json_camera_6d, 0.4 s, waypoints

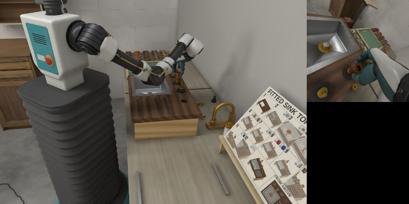R 153 -175 1344, -1 85 53, -61 -43 67, 28, tips 14 24 124, 24 67 125, 5 67 125, -10 43 56, -22 42 51. Base. Camera 786, 1 -84 -54
{"arm": {"position": [0.153, -0.175, 1.344], "rotation": [-0.791, 0.317, -0.524, -0.612, -0.428, 0.665], "gripper": 0.028, "thumb": [0.014, 0.024, 0.124], "index": [0.024, 0.067, 0.125], "middle": [0.005, 0.067, 0.125], "ring": [-0.010, 0.043, 0.056], "little": [-0.022, 0.042, 0.051]}, "base": [0.000, 0.000, 0.000]}

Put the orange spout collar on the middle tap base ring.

{"arm": {"position": [0.153, -0.165, 1.351], "rotation": [-0.791, 0.315, -0.525, -0.612, -0.432, 0.663], "gripper": 0.013, "thumb": [0.016, 0.045, 0.118], "index": [0.022, 0.057, 0.122], "middle": [0.006, 0.057, 0.122], "ring": [-0.010, 0.043, 0.056], "little": [-0.021, 0.041, 0.051]}, "base": [0.000, 0.000, 0.000]}
